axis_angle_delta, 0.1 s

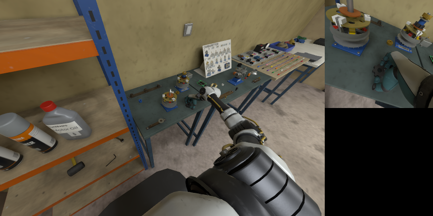R 467 -533 -4, 2 31 -95, 100 -8 0, 22, tips 16 20 106, 17 72 107, 6 44 71, -10 40 63, -21 39 57. Base. Head -31 46. Camera 73 -48 611, 57 -36 -73, -52 -85 1

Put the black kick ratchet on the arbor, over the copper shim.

position: 0.1 0.1 1.1; gripper: 0.8; thumb: 0.1 0.6 -0.1; index: 0.1 -0.6 -0.2; middle: 0.0 0.0 -0.3; ring: 0.0 0.0 -0.2; little: 0.1 0.1 -0.3
base: 0.0 0.0 0.0
